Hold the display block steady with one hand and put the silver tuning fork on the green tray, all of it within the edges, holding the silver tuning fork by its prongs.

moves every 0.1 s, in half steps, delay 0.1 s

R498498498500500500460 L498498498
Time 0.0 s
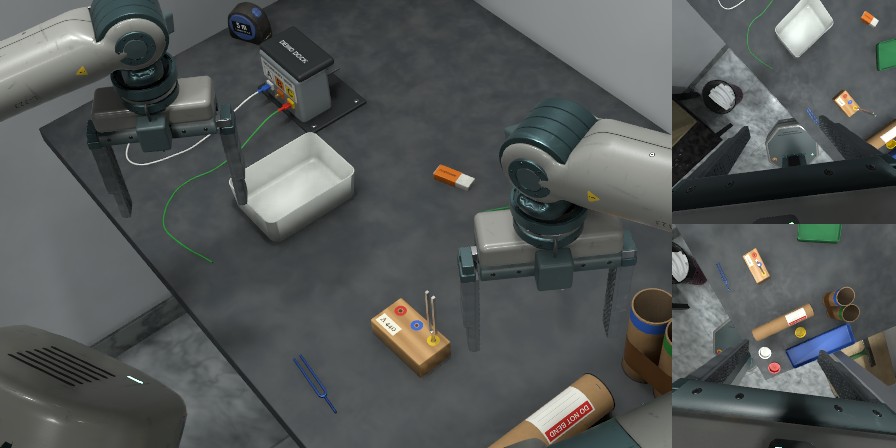C549 R526738412500600500600500505128e588659355 L428740468500600500600500505128e350688436

R500480498498504498460 L507500495502504498500
R504454499495512495460 L525506492505512495500
R501424510488524490461 L547510487509522491500
R489402524480536487500 L564516484512532488500
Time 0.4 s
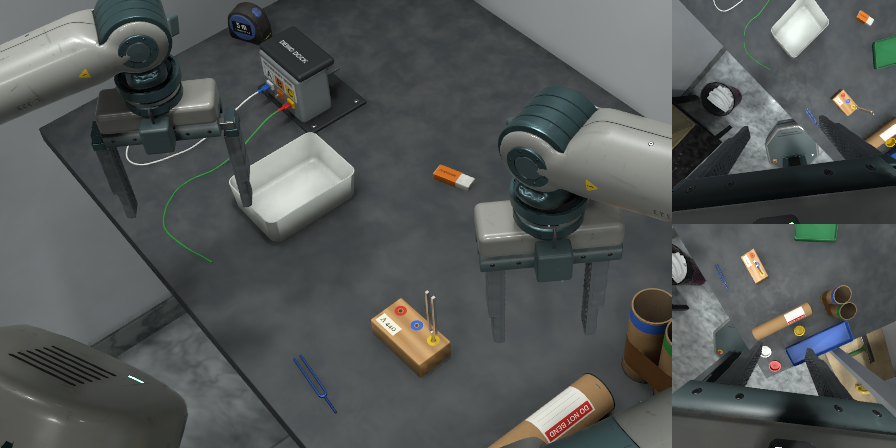C549 R527732413502600497600498499050e585654355 L431741468502600502600498500128e351688436

R465410548471546484500 L576518483514536486500
R438438572465552485500 L581522484516540484500
R422478588462554489500e375436666 L583520484518540483500
R419512595461552494500e403496680 L583520484518538485500
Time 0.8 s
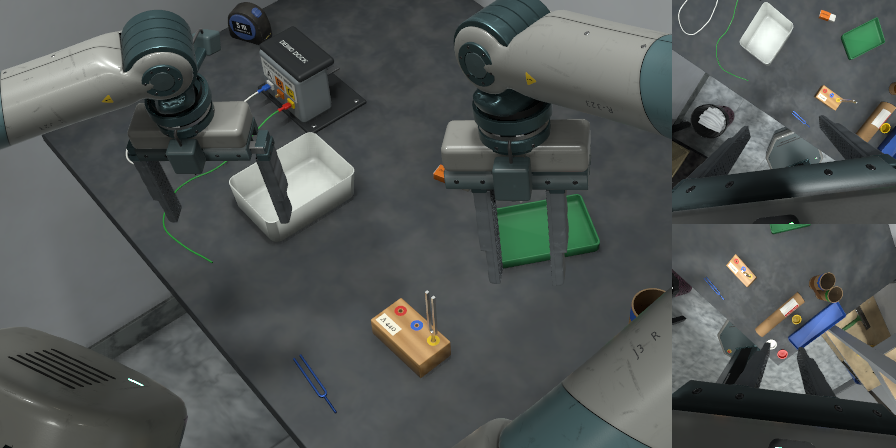C549 R519720423507597478595487473050e565634372 L444744465511599509597491477128e356692438

R431536591462552500500e443552674 L584518481520538487500
R446550583462552506500e472586656 L586518479521538489500
R462554574464552513500e501610629 L586518479523538489500
R477554566466552519500e515612599 L584518480523538489500
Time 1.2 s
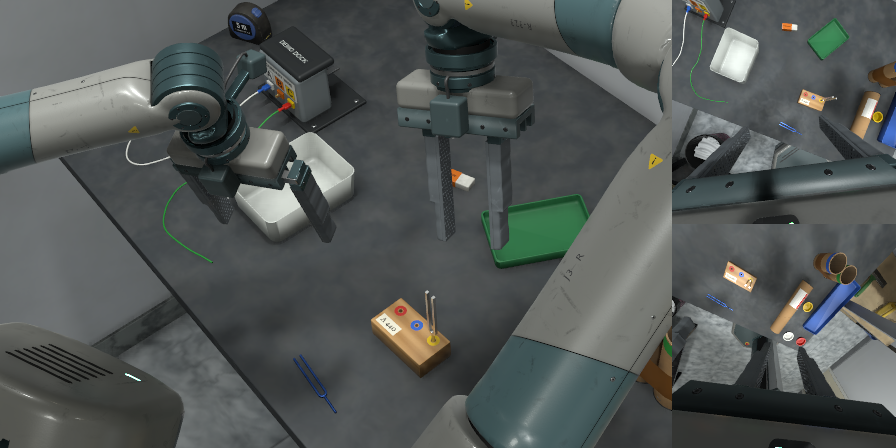C549 R509727438496590456584479451050e557644398 L458747463521596517589489456128e362695439

R491552560470548527500 L584518480525538488500
R498548557474544532500 L584518480525538490500
R502542556477538538500e519586544 L584516480527538490500
R501538559482534543500e514584542 L584516480527536492500
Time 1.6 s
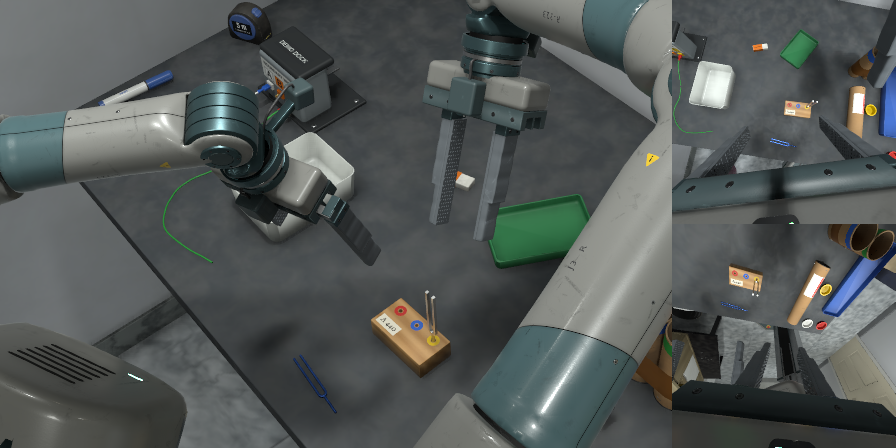C549 R508735448470578445573482434050e561660408 L473751460530592525577492436128e368699440

R499534561485528547500 L576516481525534492500
R495530563485524549500 L566514482523528495500
R493526562487520546500 L547510489518522495500
R492522554490516542500e483580551 L527504492
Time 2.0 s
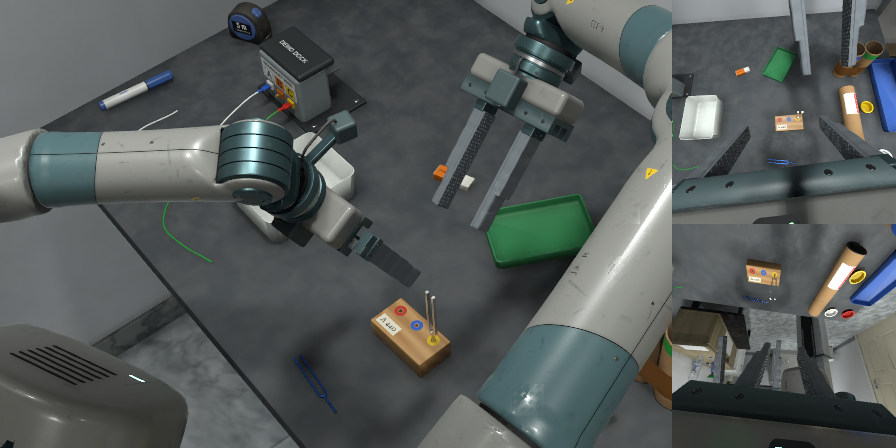C549 R508741459443561445566493425050e562675415 L485754458538587531564499423128e374701440

R494514539493510531500e474550540
R493506521e476526528
R495500507e483512519
Re491508509
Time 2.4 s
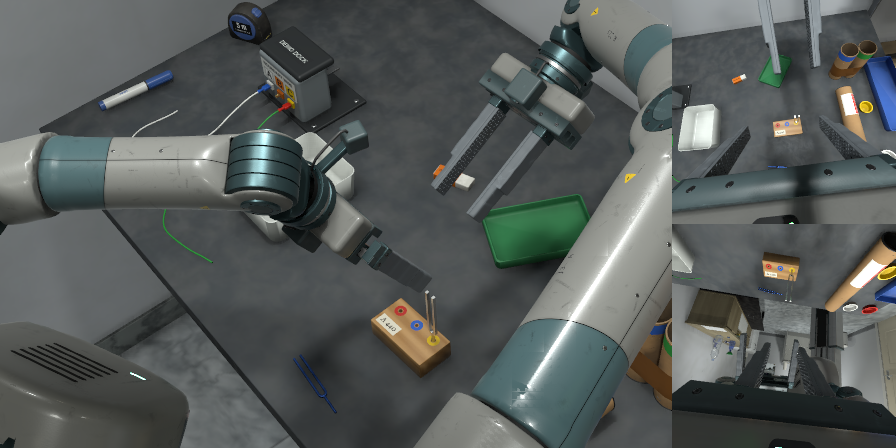C549 R507743464433550445563500422050e559680420 L486754458539587531562500422128e375702440

hold
hold
hold
hold
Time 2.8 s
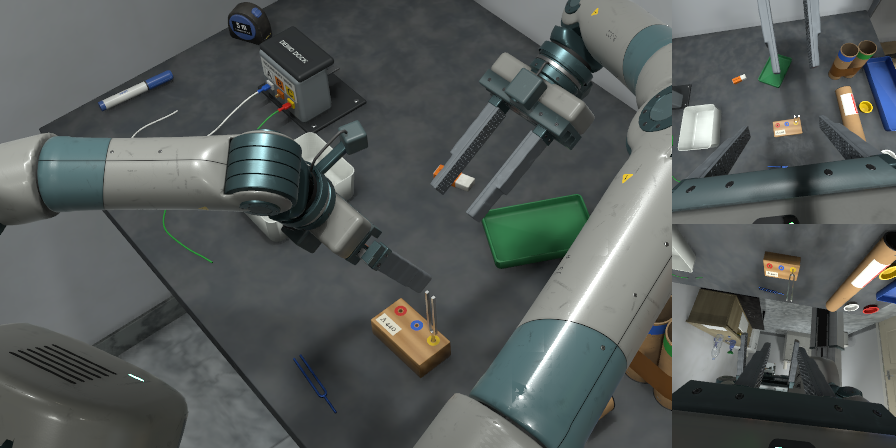C549 R507743464433550446563500422050e559680420 L486754458539587531562500422128e375702440

R495496497 L497496496
R495496495 L495496497
hold
R497496494
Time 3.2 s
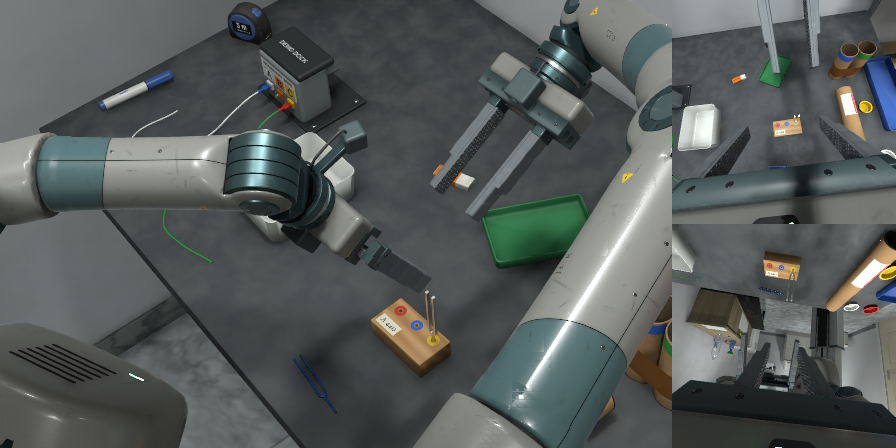C549 R507743464433550445563500422050e559680420 L486754458539587531562500422128e375702440

hold
hold
hold
R498500498 L497500496
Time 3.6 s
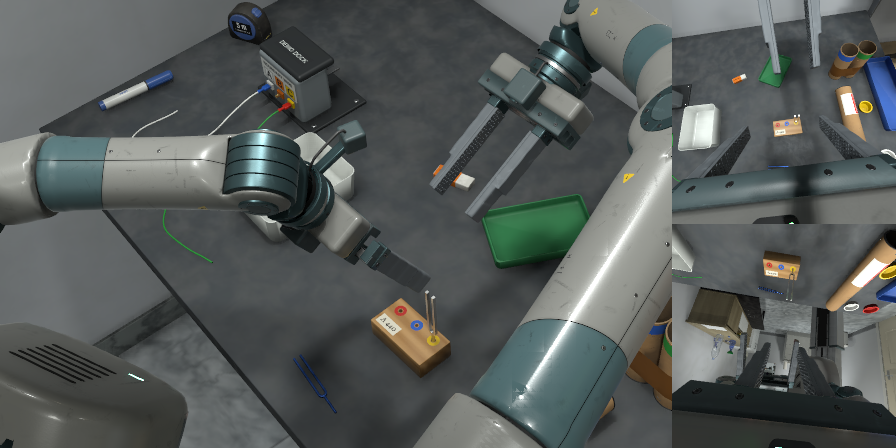C549 R507743464433550445563500422050e560680420 L486754458539587531562500422128e375702440

R498508498e493516507 L497508496e500514500
R497522496e495530507 L497522496e500528500
R497538496e495544507 L498538498e500542500
R497554496e495554507 L498554498e500554500
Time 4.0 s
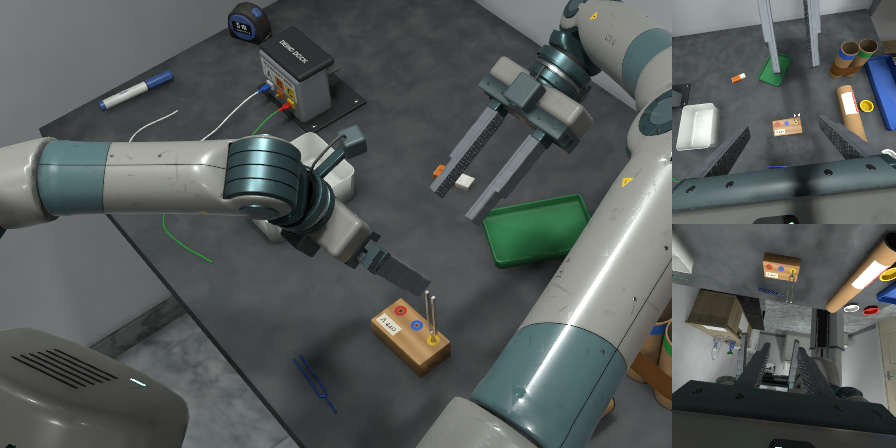C549 R507746464433550446563500422050e559683420 L486757457539587531562500422128e375705440

R498554498e493556507 L498556498e500556500
R498552498e493558507 L498554498e500556500
R497548496e495558505 L497548496e502554500
R497550496e495558505 L499548496e502556500
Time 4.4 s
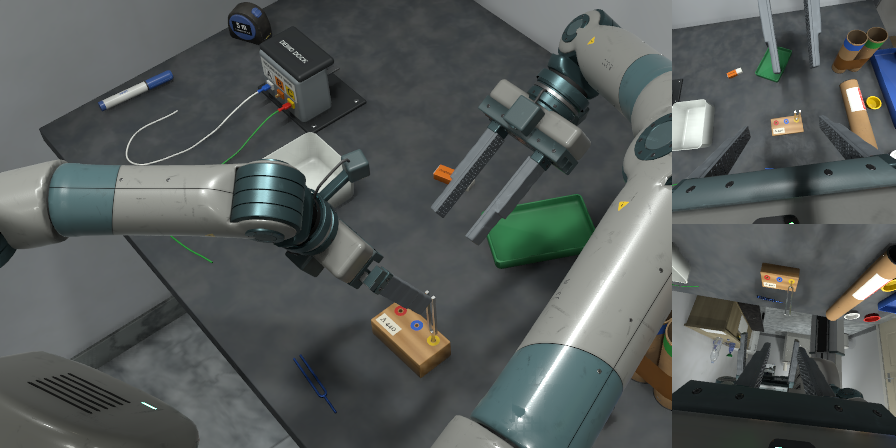C549 R507755464433550446563500422050e559692420 L486767458539587531562500422128e375714441

R497548496e495556505 L499546496e502554500
R498548498e495556507 L500548498e502554500
R498544498e495552505 L498544498e500548500
R497542496e495550505 L498542498e500548500
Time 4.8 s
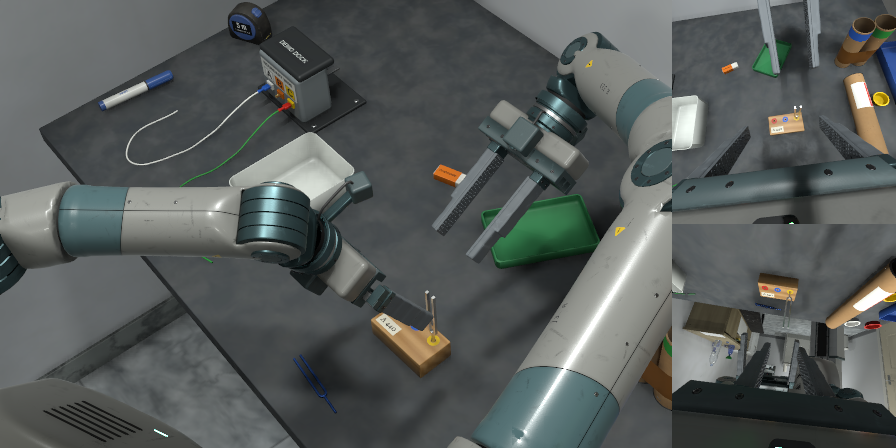C549 R507763464433550446563500422050e559700420 L486775457539587531562500422128e375722441

R497544496e495552505 L498544498e500548500
R497544496e495554505 L498544498e500550500
R500546498e495556505 L498548498e500552500
R500548498e495556505 L498548498e500554500
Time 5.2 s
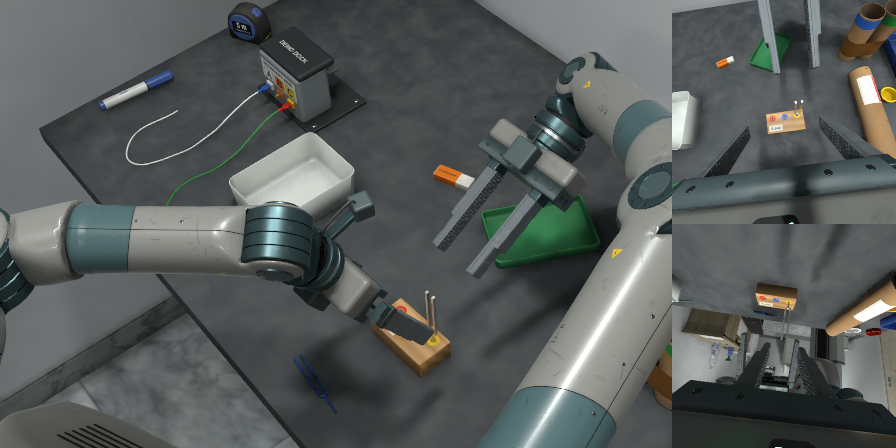C549 R507771464433550446563500422050e559708420 L486782457539587531562500422128e375730441

R498548498e495556505 L497548496e500554500
R497544496e495554505 L497544496e502552500
R497534496e494548503 L497534496e502544500
hold
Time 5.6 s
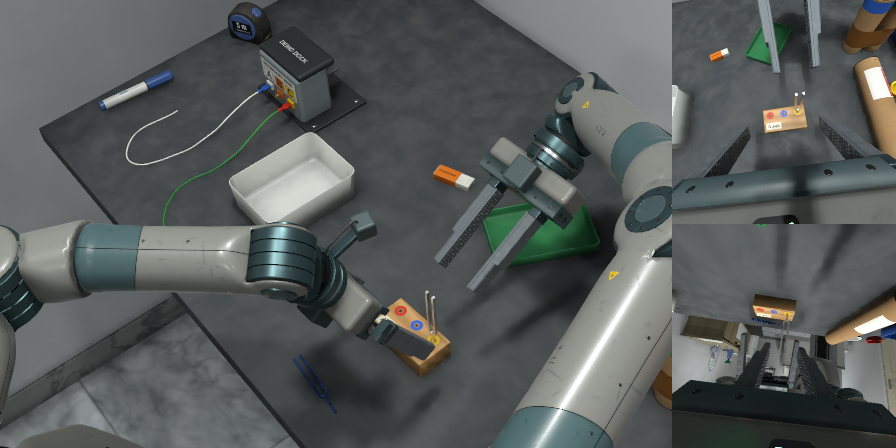C549 R507779464433550445563500422050e559716420 L486790457539587531562500422128e375738440

L500506498
hold
hold
hold
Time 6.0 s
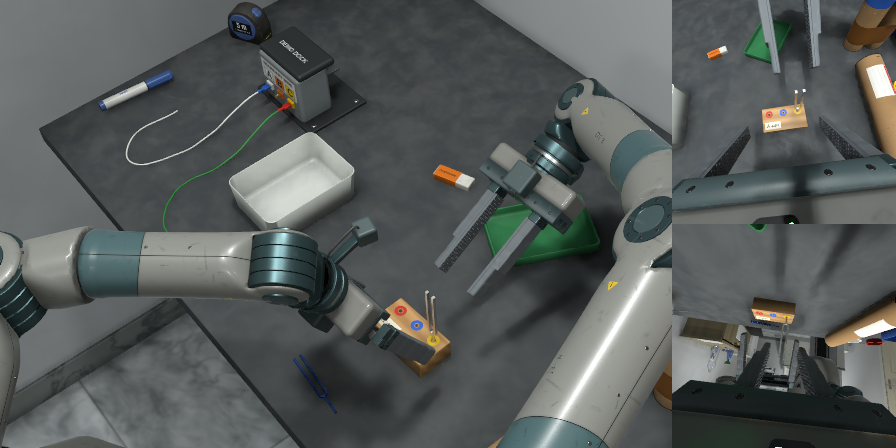C549 R507780464433550445563500422050e559717420 L486791457539587531562500422128e375739440

R489506492 L502514502
R482512485502502500500 L507530505
R472518478 L509544507
R468522474 L511552508
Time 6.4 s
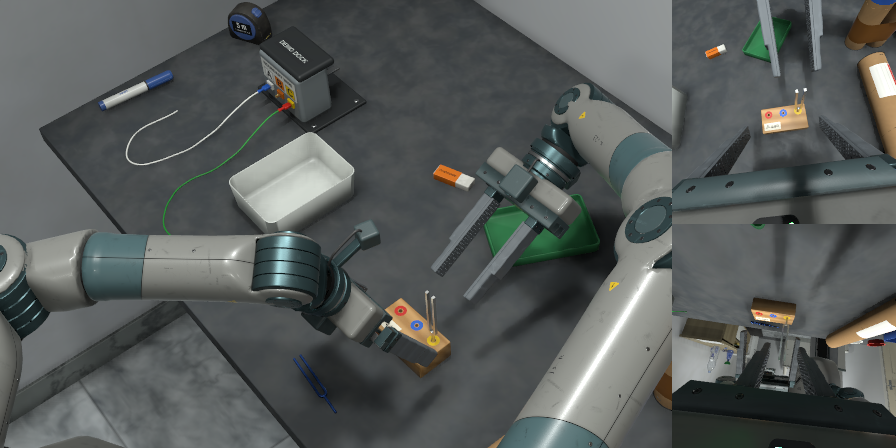C549 R505782462432550446562500422050e560717419 L487795458539587531562500422128e376741441

R466522473 L514554510
R466522473 L514554510
R472516478 L511544506
R480512485 L507530505
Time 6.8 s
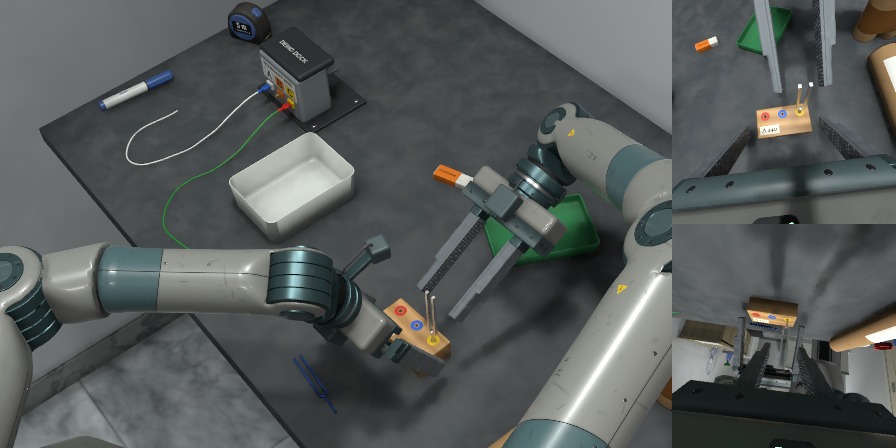C549 R499786458432550446562500422050e562717417 L489804460539587531562500422128e378747441

hold
hold
R497498496
R497498496500500502479 L498498498500500498460
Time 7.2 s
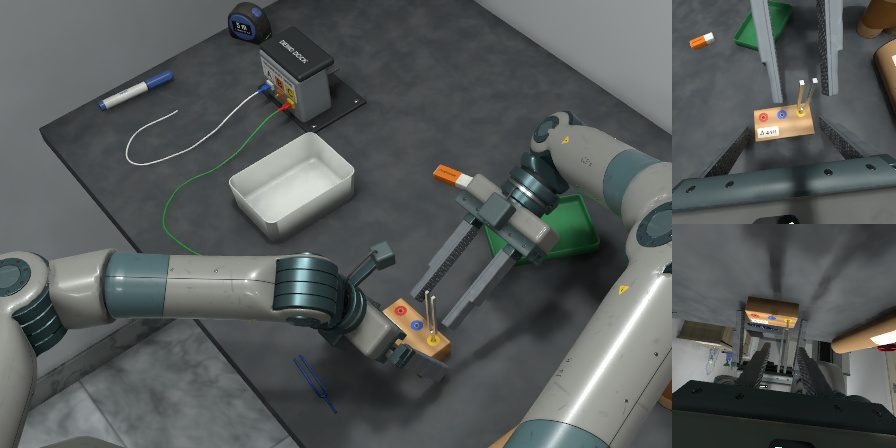C549 R498786457432551446562500422050e562717417 L490806461539587531562500422128e378748440

L498498498500500498460
L498498498500500500460
L498498498500500500460
R500498498500500498471 L498498498500500500490
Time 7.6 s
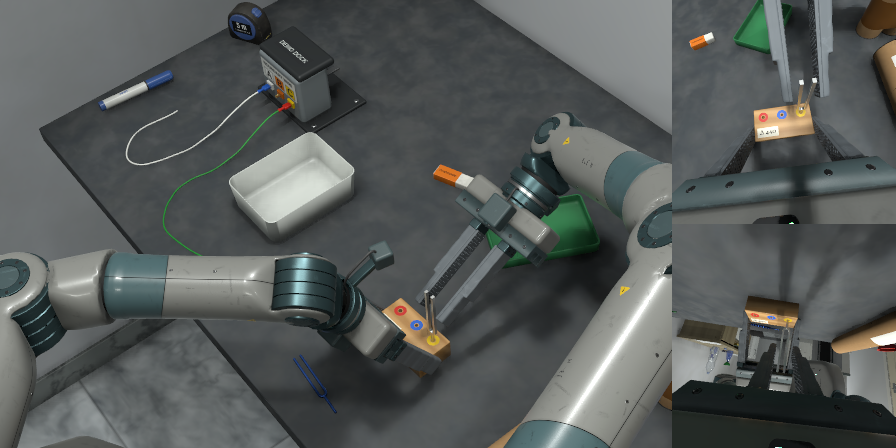C549 R498786457432550446562501422029e562717417 L490806461539587531562500422099e378748441

L498498498500500500490
L498498498500500500490
R500498498500500500500
hold
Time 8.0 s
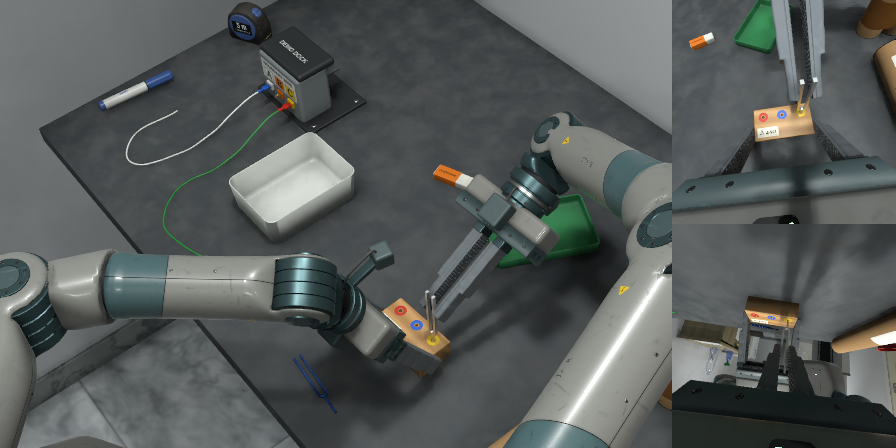C549 R498786457432550446562500422014e562717417 L490806461539587531562500422099e378749441

hold
hold
hold
R497490496
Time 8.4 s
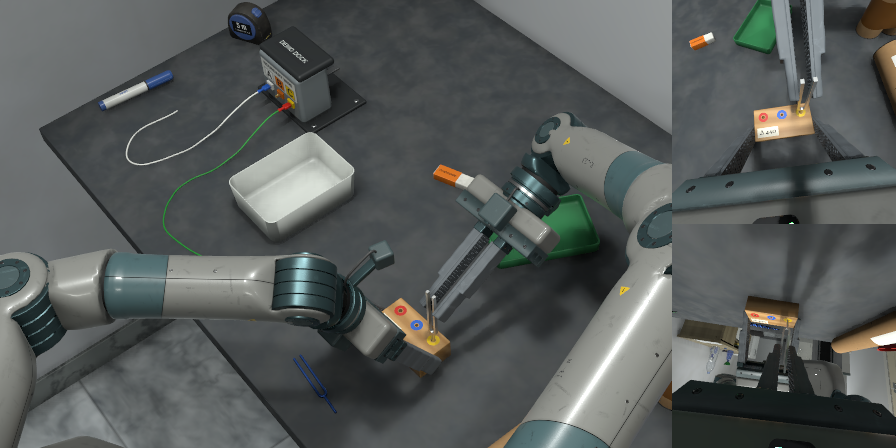C549 R498786457432550446562501422014e562717417 L490806461539587531562500422099e378749441

R497480496
R498468498
R500460498
R500452498
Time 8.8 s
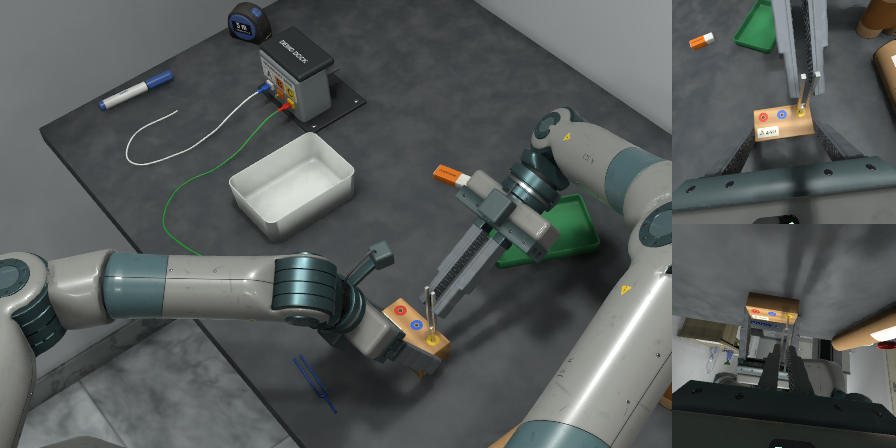C549 R498783457432550446562501422014e562715416 L490806461539587531562500422099e378749441

R500452498502500498500
R503462504504500489500
R508474511509500478500
R517488522515500465500
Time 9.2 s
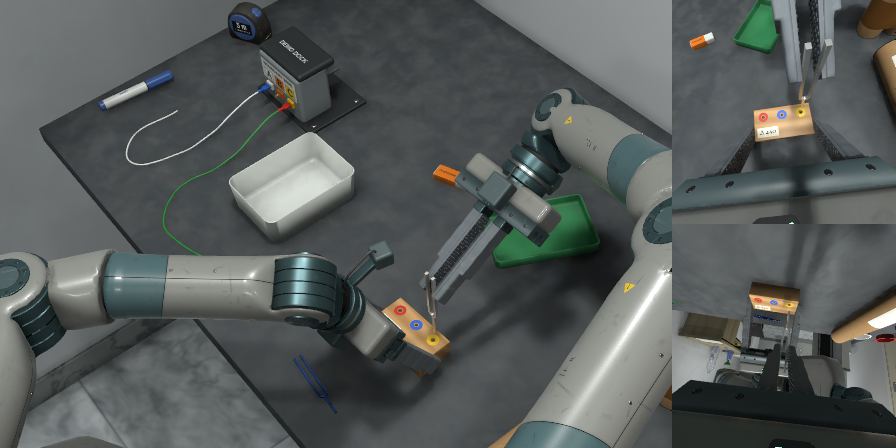C549 R499777458434554448562499422014e562710415 L490806461539587531562500422099e378749441

R527494532520502455500
R535500543525502450500
R542506552527504448500
R547512560529504447500e459456508
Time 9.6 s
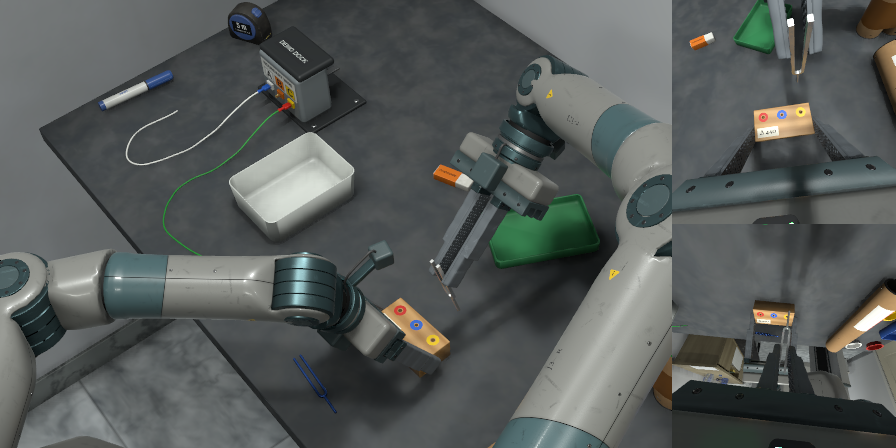C549 R504777465451575456560493420014e556700414 L490806461539587531562500422099e378749441

R552516565529504447500e463470510
R557522568529504447500e471486512
R557526572529506447500e476498516
R557530574531506449500e478502517
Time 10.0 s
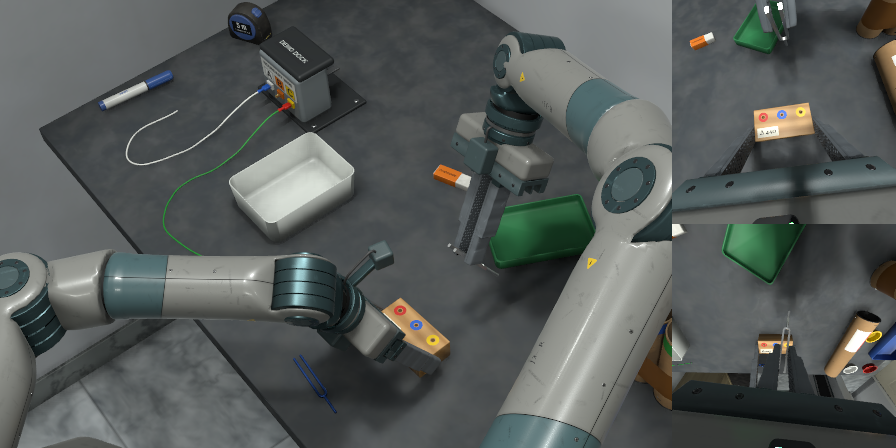C549 R513780476475592471555489417014e551696415 L490806461539587531562500422099e378749441

R557532574533506449500e481506519
R557536572533506449500e479506519
R555538573533506451500e479510521
R555540569535506450500e483516521
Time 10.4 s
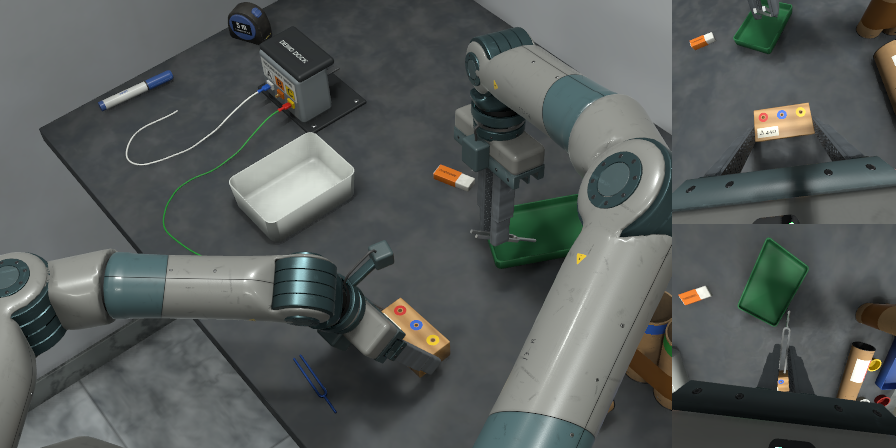C549 R523786488502599488549489413014e548696418 L490806461539587531562500422099e378749441

R550540565535506452500e487522522
R545542558537506452500e481518523
R540542551536506454500e479520525
R532536540534506459500e483522523
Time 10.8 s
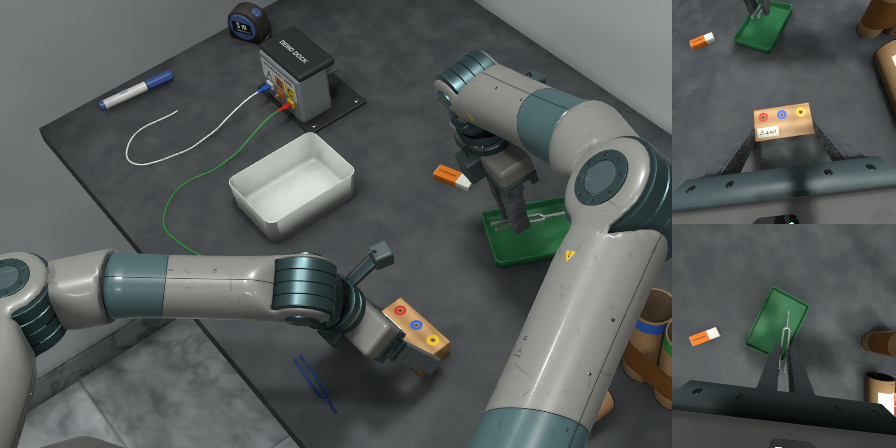C549 R531793499528596508543494410014e546699421 L490806461539587531562500422099e378748441

R524530527527504466500e489528522
R513518516519502479500
hold
hold
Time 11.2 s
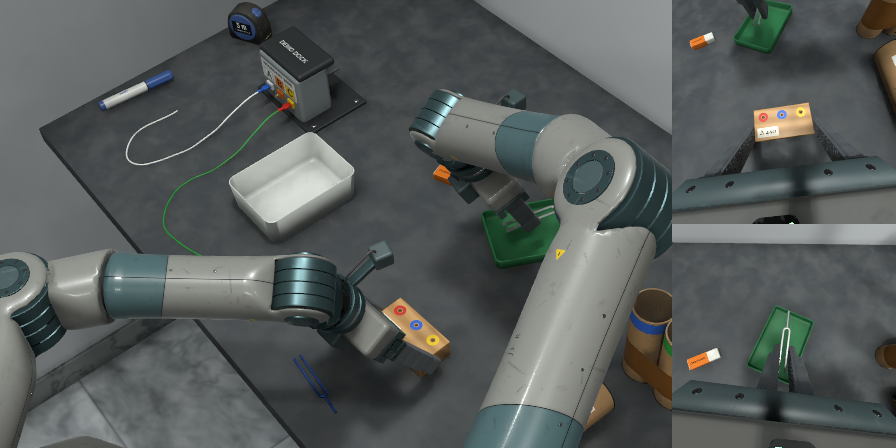C549 R535798503542589519541500409014e545701423 L490806461539587531562500422099e378749441

hold
hold
R498512498
R498528498
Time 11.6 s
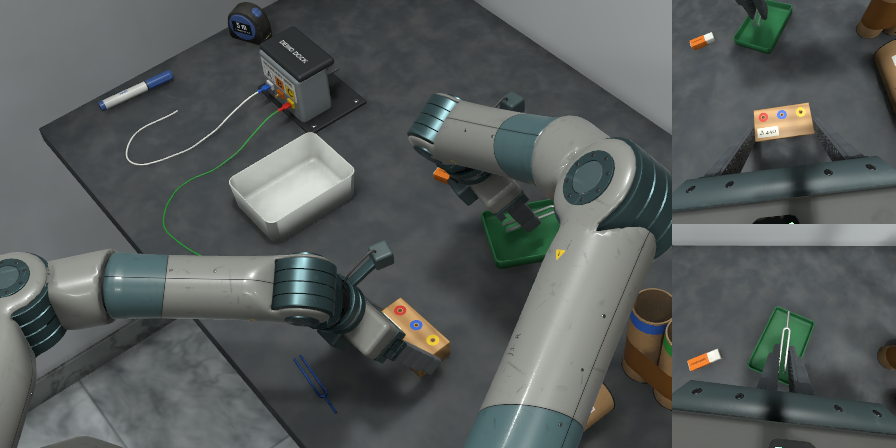C549 R534798503542589519541500409014e545702423 L490806461539587531562500422099e378749441

R496540499
R498542498e498532516
R498534498
R497524496
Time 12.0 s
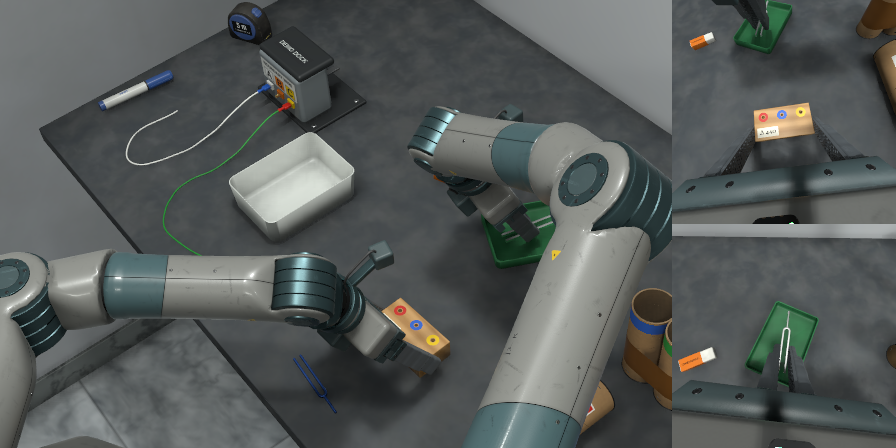C549 R534805503542589519541500409014e544706425 L490806461539587531562500422099e378749441

hold
R497504496
hold
hold
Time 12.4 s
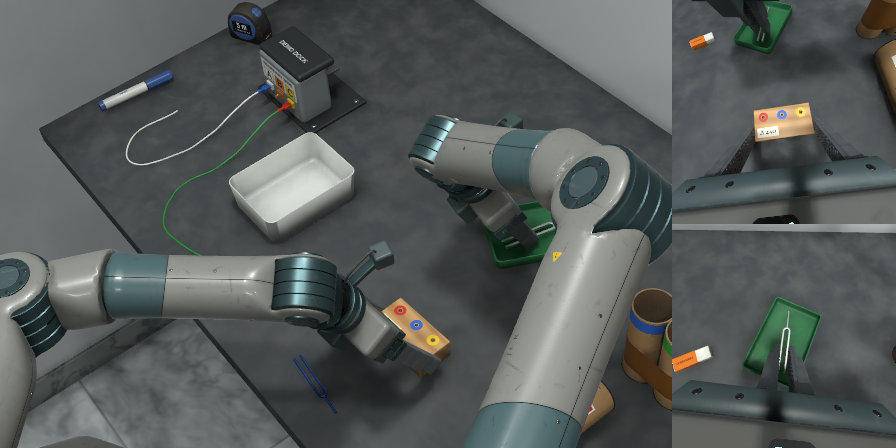C549 R534807503542589519541500409014e545706426 L490806461539587531562500422099e378749441

hold
R498496498500500500515 L498498498500500500529
hold
hold
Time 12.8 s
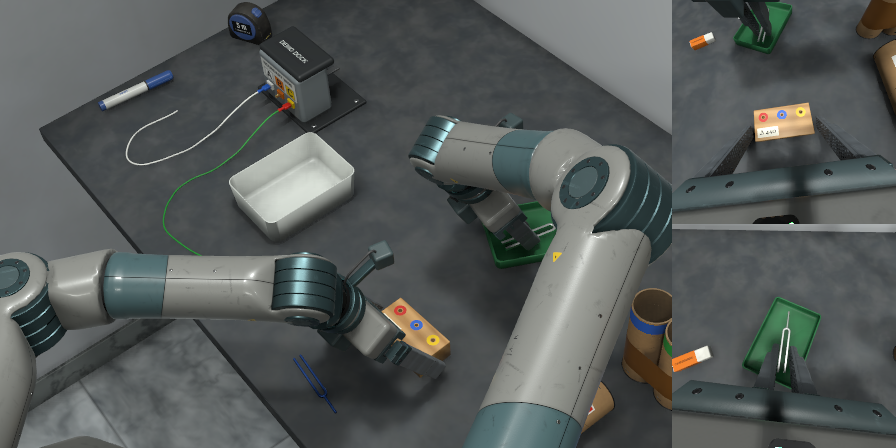C549 R534807503542589519541500409029e545706426 L490806461539587531562500422128e378749441

hold
L499496496
R495486497 L495486495
R491470495 L493470493
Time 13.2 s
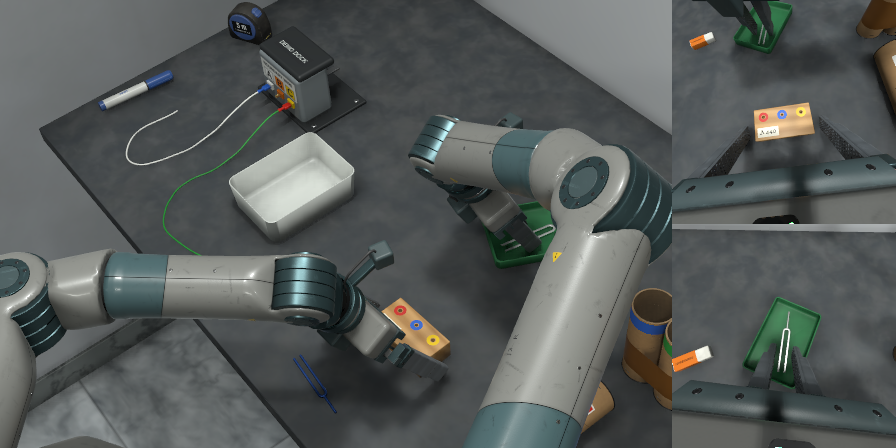C549 R534807503542589519541500409029e544706426 L490806460539587531562500422128e378748441

R485444492 L484446488
R478422489e498470486 L479424483
R474406488e500468484 L475408479
R474404486500500500521e500468484 L477404479
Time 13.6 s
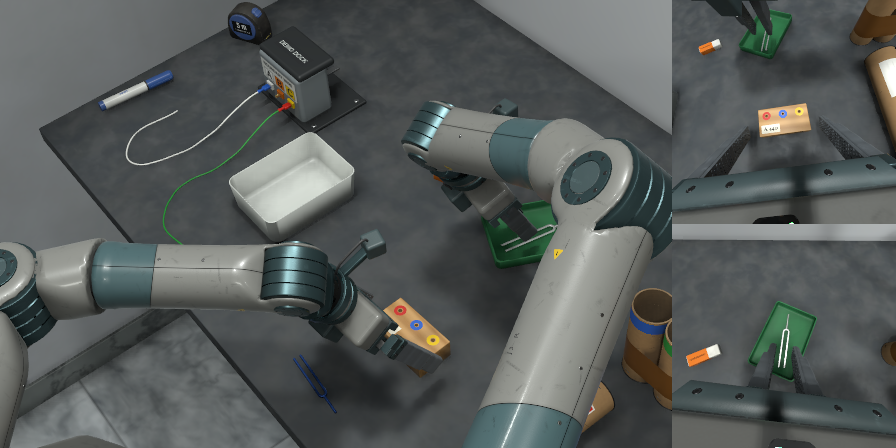C549 R531796502542589519541500409029e545701423 L487795458539586531562500422128e375742441

R476412487e496472486 L479414481
R480428489e495478491 L482430485
R487454492 L486456488
L493476495
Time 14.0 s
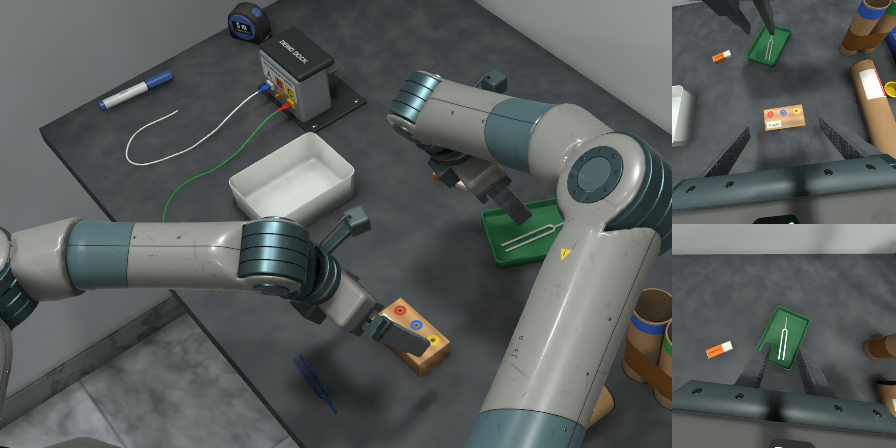C549 R528784500542589519541500409050e545696420 L484783456539586531562500422128e373734440

hold
hold
hold
hold
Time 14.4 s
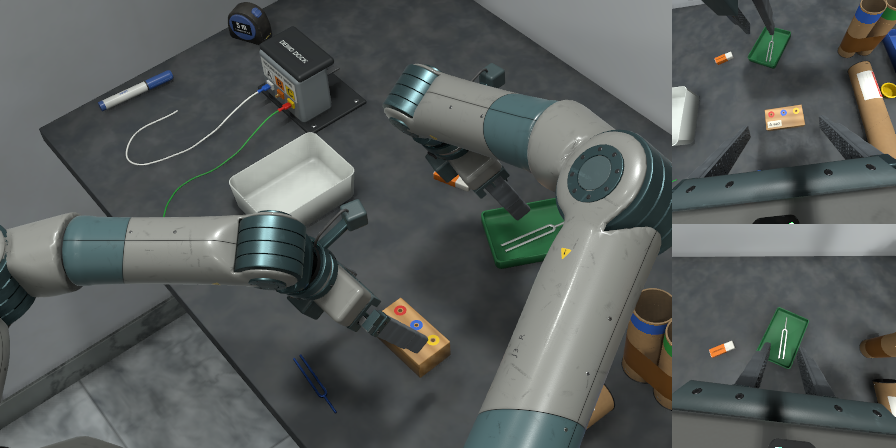C549 R528783500542589519541500409050e545696420 L484782456539587531562500422128e373733440

hold
hold
hold
hold
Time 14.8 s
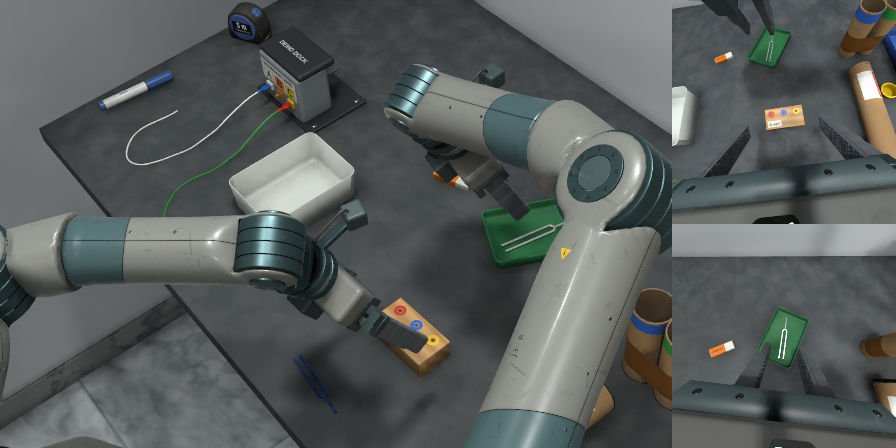C549 R528783500542589519541500409050e545696420 L484782456539587531562500422128e373733440

hold
hold
hold
hold
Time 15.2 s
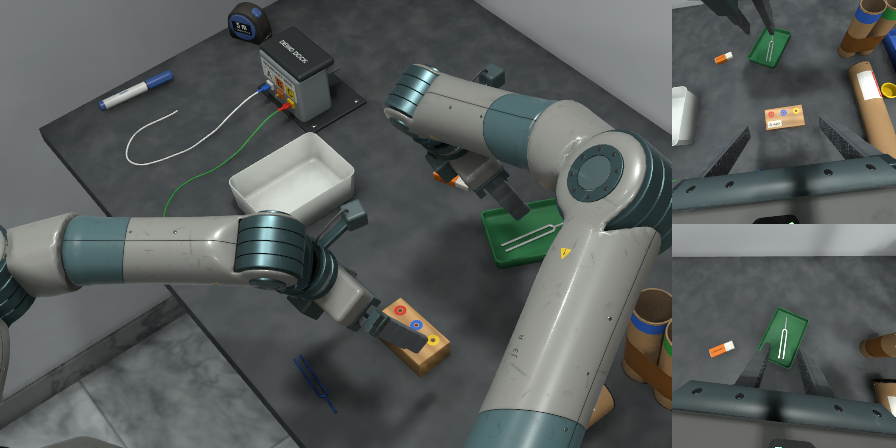C549 R528783500542589519541500409050e545696420 L484782456539587531562500422128e373733440

hold
hold
hold
hold
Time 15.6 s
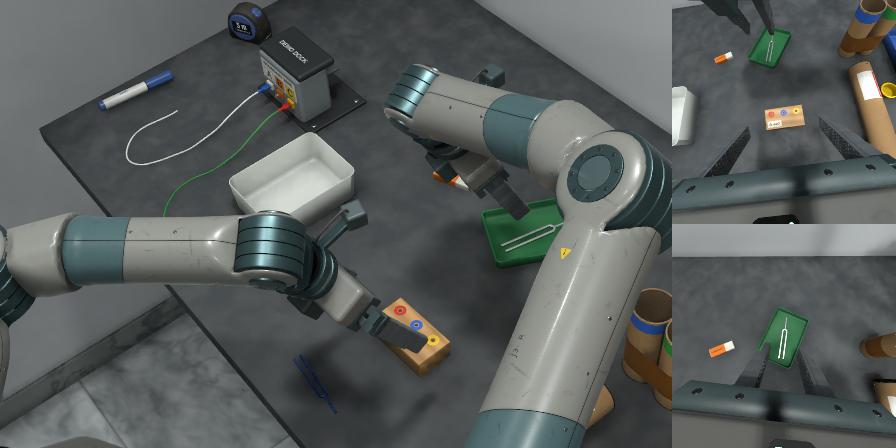C549 R528783500542589519541500409050e545696420 L484782456539587531562500422128e373733440

done
